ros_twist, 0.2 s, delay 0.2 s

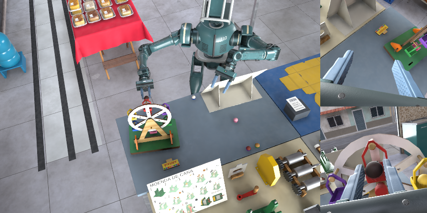R 656 -381 347, 95 30 -2, 30 -95 1, 32. L 608 52 424, 65 -34 -68, -46 -89 0, 68. Base. Camera 1666 19 1631, -58 -18 -79, -19 98 -9

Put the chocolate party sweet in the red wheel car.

right_twist: {linear: {x: 0.015, y: 0.002, z: 0.001}, angular: {x: 0.00, y: 0.00, z: 0.00}}
right_gripper: {position: 0.031}
left_twist: {linear: {x: 0.000, y: 0.000, z: 0.000}, angular: {x: 0.00, y: 0.00, z: 0.00}}
left_gripper: {position: 0.068}
cmd_vel: {linear: {x: 0.000, y: 0.000}, angular: {z: 0.00}}
